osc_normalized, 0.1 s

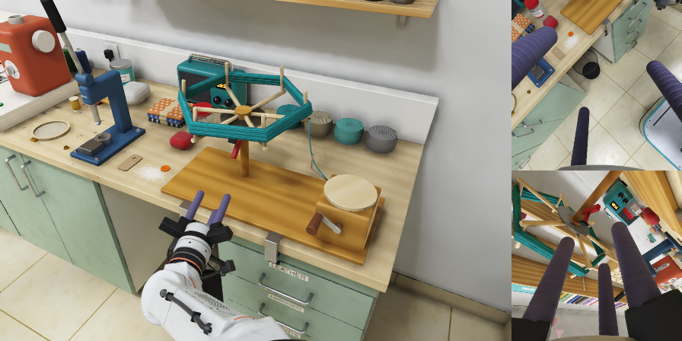R 721 -188 897, 97 26 0, 0 0 -100, 53. L 501 200 1125, 62 -47 -63, -62 -79 -2, 116. Camera 227 -542 1452, 70 36 -61, 45 -89 0

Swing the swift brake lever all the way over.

done
